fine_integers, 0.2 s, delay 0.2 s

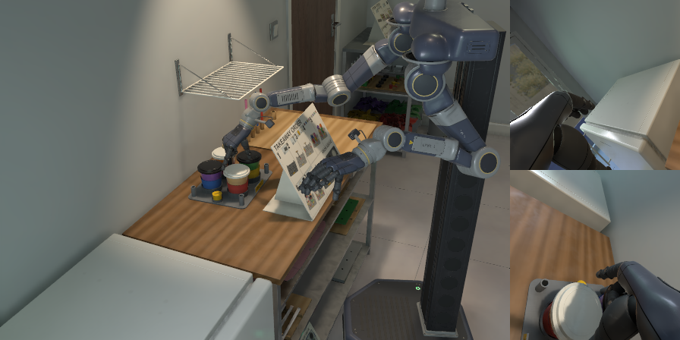R 668 -46 143, 7 -4 -100, 73 69 3, 81, tips 11 -19 120, 21 109 123, 6 45 62, -10 43 56, -22 42 51. L 360 389 286, 43 25 -87, -75 -43 -50, 96, tips 15 12 123, 21 -106 124, 4 -106 125, -13 -107 122, -28 -104 102. Base. Camera 363 1573 1009, 13 -87 -48, -99 -12 -5
66844,-4623,14253,12148,28102,-109,8103,1061,-1883,12011,2139,10927,12276,621,4512,6249,-983,4289,5563,-2221,4177,5083,36041,38931,28645,-23061,13375,-3561,9600,1504,1200,12308,2110,-10567,12423,401,-10620,12530,-1255,-10690,12154,-2814,-10437,10222,0,0,0

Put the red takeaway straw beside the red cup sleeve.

62247,-11135,16793,15588,27040,-66,8118,1058,-1882,12018,2171,11328,12059,619,4514,6240,-989,4301,5532,-2181,4165,5136,36010,38918,28652,-23062,13374,-3558,9600,1501,1198,12309,2112,-10565,12424,401,-10618,12530,-1257,-10691,12154,-2816,-10435,10223,4,13,-1
